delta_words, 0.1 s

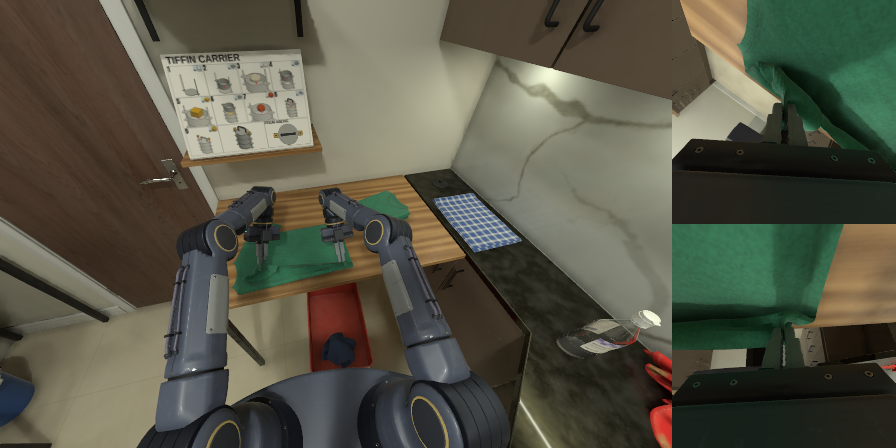R 19 679 483, 17 78 -61, 96 0 27, 3. L -259 651 452, -5 76 -65, 76 45 47, 5. Base. Head -7 46. Camera 724, 0 72 70, 100 0 0

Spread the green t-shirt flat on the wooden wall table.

R down 1 away 2 tipaway 0 open 11 L left 1 down 1 away 4 tipaway 0 open 2 B500500500
